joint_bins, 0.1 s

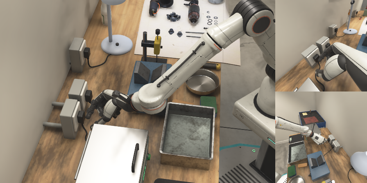R joints 16 29 103 -89 44 162, 716 -325 98, 66 -19 -73, -35 -93 -8, 18, tips 22 39 176, 31 95 178, 2 61 104, -15 58 94, -30 56 84. Torso joints 532. Camera 1182 608 1245, -42 -58 -69, -81 59 0

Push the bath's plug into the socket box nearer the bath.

128 128 128 128 128 128 33 128 128 128 127 128 128 128 128 128 128 128 128 128 128 128 128
